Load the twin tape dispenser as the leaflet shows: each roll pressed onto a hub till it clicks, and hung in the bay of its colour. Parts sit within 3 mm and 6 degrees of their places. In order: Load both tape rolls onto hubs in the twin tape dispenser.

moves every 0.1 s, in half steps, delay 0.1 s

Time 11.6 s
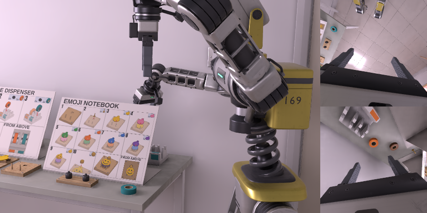C511 R478613766469588536424500435081e563569723 L490539565500600500505500400110e519497500

R470594532498502499500e444498504
R473590531498502499500e441518495
R474584527498502499500e438538483
R478566522e446542480
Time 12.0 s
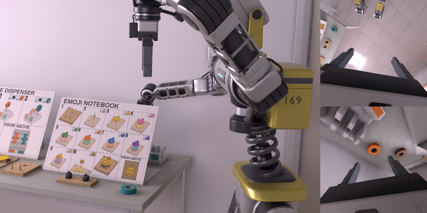C511 R472634773470589535423500436081e552570724 L490539565500600500505500400110e519497500

R483544513500500500500
R493522508
hold
R499500502500500500500
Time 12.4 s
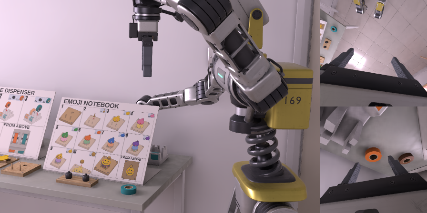C511 R468645776471589535423500436081e543576720 L490539565500600500505500400110e519497500

hold
hold
hold
Re500486506
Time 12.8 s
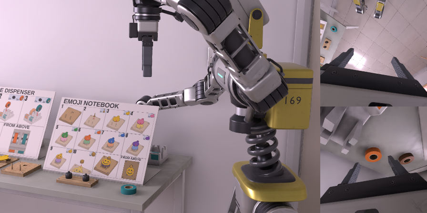C511 R468645776471589535423500436081e543577720 L490539565500600500505500400110e519497501

Re498472512
Re495466515
Re494468513
Re492470510
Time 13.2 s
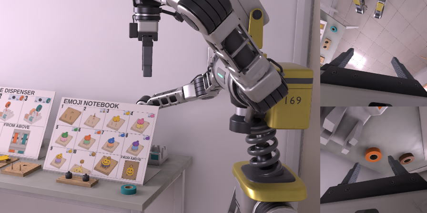C511 R468645776471589535423500436081e542572722 L490539565500600500505500400110e519497501

Re491472509
Re491474508
R500498500e489476507
Re490478505
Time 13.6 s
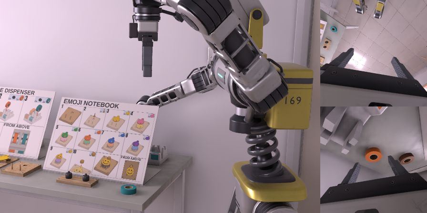C511 R468645776471589535423500436081e541566724 L490539565500600500505500400110e519497501

Re492482504
Re491484503
hold
Re493488502
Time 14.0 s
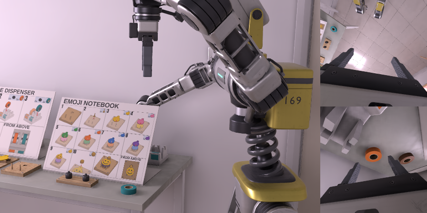C511 R468645776471589535423500436081e539561725 L490539565500600500505500400110e519497501

Re489484503
hold
Re491488501
hold
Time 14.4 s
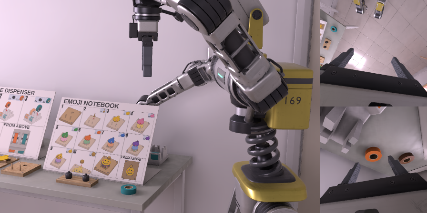C511 R468645776471589535423500436081e537559725 L490539565500600500505500400110e519497501

Re494490500
hold
hold
hold
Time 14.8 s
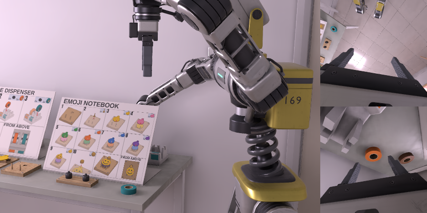C511 R468645776471589535423500436081e536557725 L490539565500600500505500400110e519496501

hold
R494516504499502497500
R491530508499504497500
R489532507
R494528506500502500500
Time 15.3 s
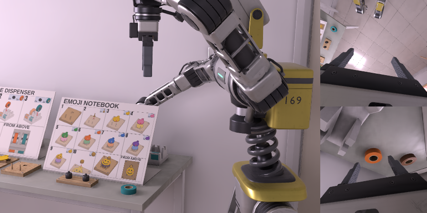C511 R467648777473590534422500437081e533560724 L490539565500600500505500400110e519497500

R496526505
R499522504
R499512502
R500504500
